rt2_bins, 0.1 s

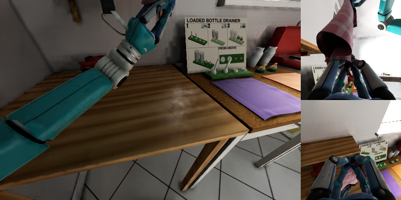R 490 -143 1302, 88 -26 -39, -47 -61 -64, 5, tips 0 -10 121, 10 0 121, 0 9 121, -6 0 120. L 475 -122 1032, 14 -72 68, -78 34 53, 0, tips 0 4 125, 9 0 124, 0 -9 126, -6 0 128. Base. Head -11 37. Camera 162 -17 996, 78 -16 -61, -20 -98 0

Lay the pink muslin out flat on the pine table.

0 127 121 119 134 129 132 255 128 128 128 128 128 128 128 128 128 128 128 128 128 135 129 137 130 126 254 128 128 128 128 128 128 128 128 128 128 128 128 128 128 128 128 128
